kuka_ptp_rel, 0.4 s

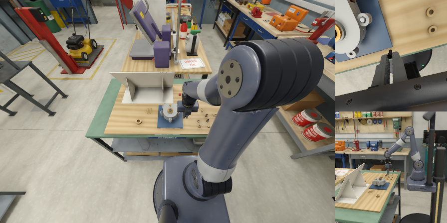R joints -8 20 110 0 50 8, 390 46 140, 0 0 -100, 0 -100 0, 8. Torso joints 539. Base. Head 0 54. Camera 13 154 714, 58 0 -81, 0 -100 0

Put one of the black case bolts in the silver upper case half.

PTP_REL {A1 -12.35, A2 3.92, A3 -4.57, A4 0.05, A5 0.60, A6 12.32}
GRIP(0.0)
